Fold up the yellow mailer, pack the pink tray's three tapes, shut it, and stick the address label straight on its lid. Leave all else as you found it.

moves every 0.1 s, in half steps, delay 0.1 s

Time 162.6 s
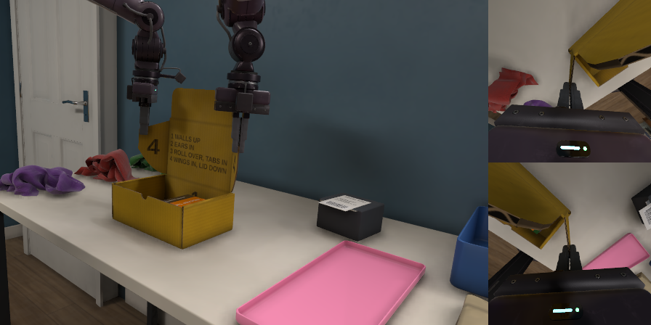C511 R498531448498600497600503507002e501434381 L437531496497600497517498402002e376433469

R456498506497574499500e477500521 L520498459501426502500
R460498509499570498500 L522498464501430502500
R464500509503562496500 L522500467504438498500
R470506506508554494500 L517504467509446496500
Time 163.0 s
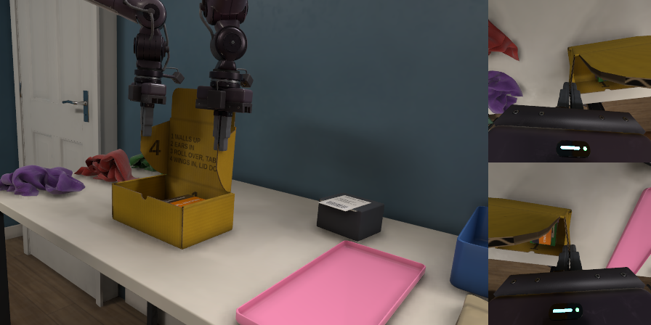C511 R489531450498600496588501453002e498434383 L441531488497600497568500426002e376437469

R471514492516536488500 L504512467516464488500
R474520479526518480500 L490520467525482479500
R477526471531506478500 L481526467530494474500
R479530470533500477500e528536462 L479528470531500473500
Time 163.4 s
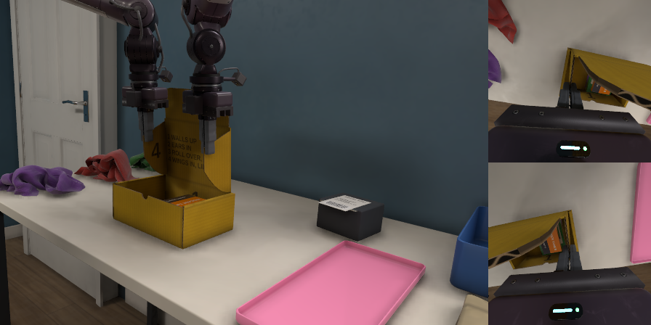C511 R482535449510599512571501430002e505439377 L441535481509599513586499449002e363442469

R481534471534498474500e521552461 L480534474534502474500
R485538474534498474500e512564461 L484538477534504474500
R488538479534498474500e505566462 L485538479534504474500e452518488
R488538481530498476500e501556466 L486538480532502475500e468518489
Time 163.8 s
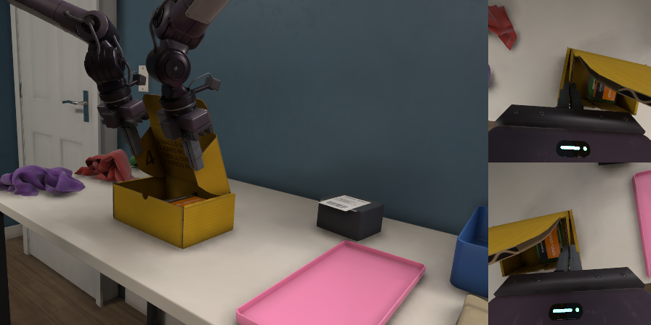C511 R478542444529588537572505431002e508451368 L437542476529588537584495446002e349446467

R489536483529498477500e496538479 L489536483530502479500e487518493
R493536486527498478500e491520500 L491536487526502480500e512516496
R496532488523498479500e485508514 L494532492525502483500e530522498
R498528492520498481500e480504523 L496528496522502487500e533532495
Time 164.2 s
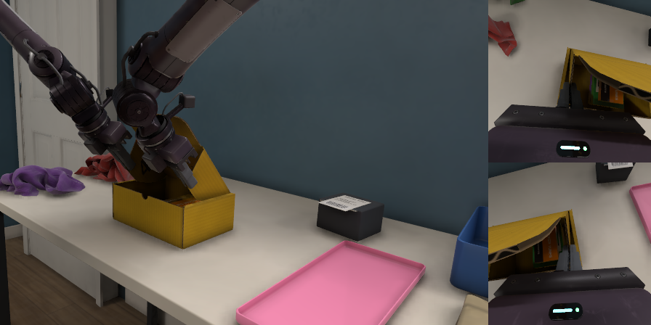C511 R476549441541574553574507433002e507457365 L435549473541574553583493445002e348449467

R500518496514498488500e484502521 L498518496515502490500e523530493
hold
L501500497
R501498497500500500500
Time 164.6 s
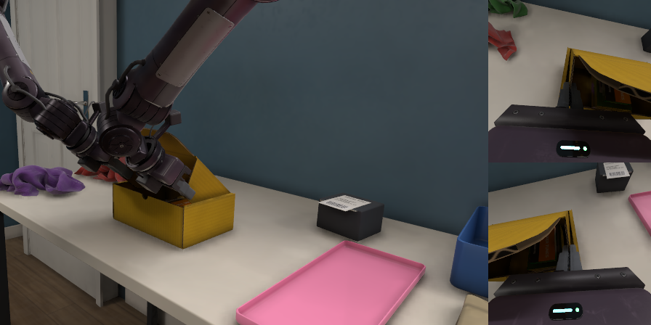C511 R476554440547565560575507434002e505457369 L434553473547564560582494443002e353454466

hold
R501498497500500500516
hold
hold
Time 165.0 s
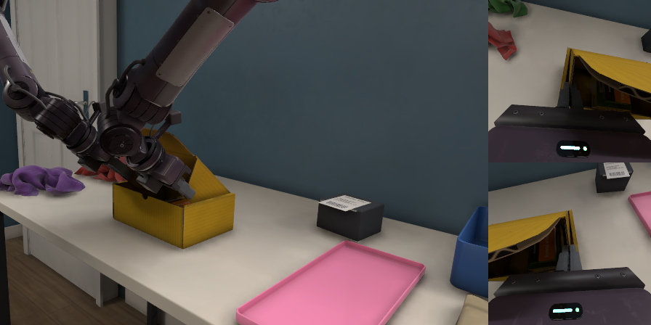C511 R476554440547564560575506435002e504457369 L434554473547564560582494443002e353454466

hold
hold
hold
R491488487
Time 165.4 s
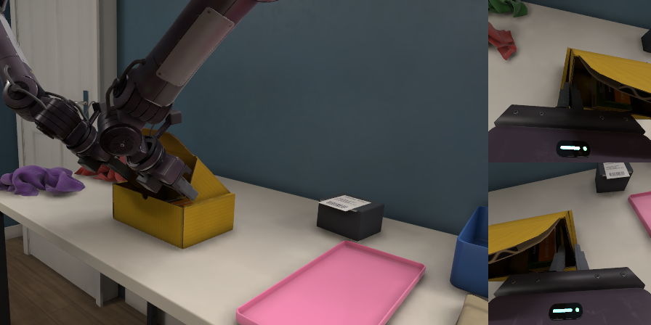C511 R476554440547564560575506435018e505457369 L434554473547564560582494443002e353454466

R478466464498496496500e517502476
R484458450493484499522
R512470447487464504500e550416475
R536480451480450510500e556390463
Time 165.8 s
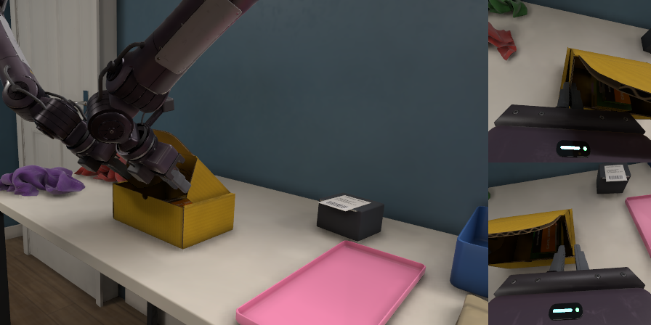C511 R473547432541567562581504441018e509455365 L434554473547564560582494443002e353454466

R542484450479448511500e557406431
R528482462491448504500e546448417
R509478487514452493500e527490433
R498474505532454484500e514526444
